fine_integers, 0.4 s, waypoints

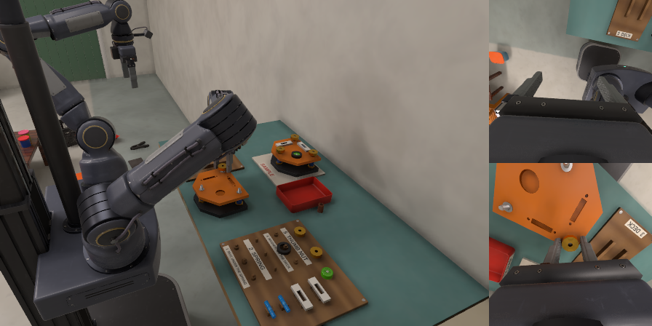R 416 27 70, 0 0 -100, -62 79 0, 37. L 203 382 276, 0 0 -100, 10 -100 0, 110. Base. Camera 107 -821 663, 35 77 -54, 91 -40 2
41577,2740,7043,10255,-29683,26,3698,20313,38215,27590,-31347,-1546,-25,11000,0,0,0

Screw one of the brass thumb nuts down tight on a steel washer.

41543,2751,7074,10250,-29671,31,2598,20293,38231,27582,-31339,-1546,-33,11000,-1,2,1
